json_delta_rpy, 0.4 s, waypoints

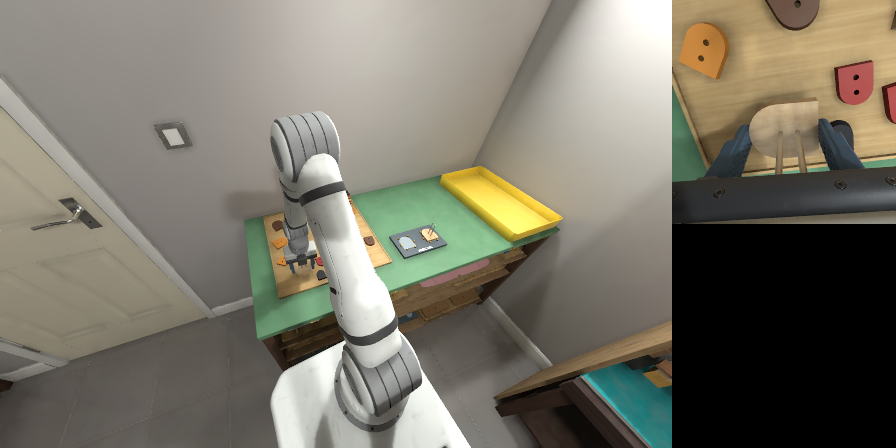R 498 25 849, 0 0 -100, -14 -99 0, 65. Base. Head -25 45. Camera -3 116 1578, 64 -30 -71, -42 -91 0

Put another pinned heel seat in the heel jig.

{"arm": {"position": {"x": -13.6, "y": -140.5, "z": 12.2}, "rotation": {"roll": 0.1, "pitch": 0.2, "yaw": -25.0}, "grip": 0.50}, "base": {"forward": 0.1, "left": 0.0, "turn_left": 0.0}, "head": {"pan": -0.1, "tilt": 0.0}}
